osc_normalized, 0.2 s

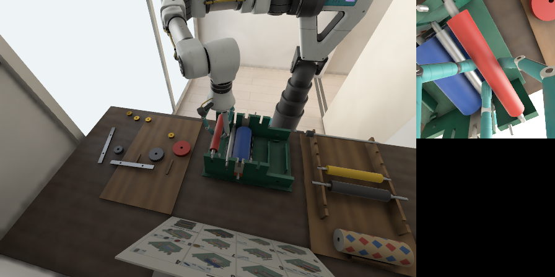R 504 -340 122, -4 0 -100, -87 -49 3, 31, tips 0 -20 198, 21 13 203, -18 12 199. Base. Camera 947 -266 644, -61 -17 -77, -22 97 -4

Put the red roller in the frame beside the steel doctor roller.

[-0.001, 0.000, -0.012, 0.001, -0.014, 0.000, 0.82, 0.000, 0.000, 0.000, 0.000, 0.000, 0.000, 0.000, 0.000, 0.000, 0.000, 0.000, 0.000]
